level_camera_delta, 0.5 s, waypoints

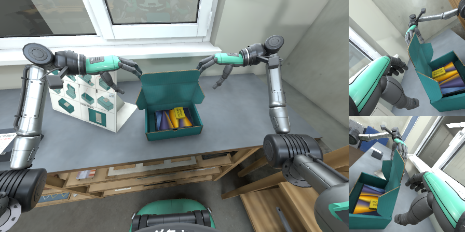R 135 267 416, -50 87 -4, -86 -48 16, 76, tips 15 1 124, 22 92 126, 4 92 125, -12 92 122, -27 91 109. L -161 257 372, 43 87 23, -81 48 -34, 77, tips 15 -1 124, 21 -92 125, 4 -92 126, -13 -93 122, -28 -94 108. Base. Head -4 40. Camera 1256, 1 76 64, 100 -1 0

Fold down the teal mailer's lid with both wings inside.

R472532491470506520499t500500500i500499500m500499500r500500500l499503499 L529538495479478473499t500500500i500500500m500500500r500500500l500500500 B500500500
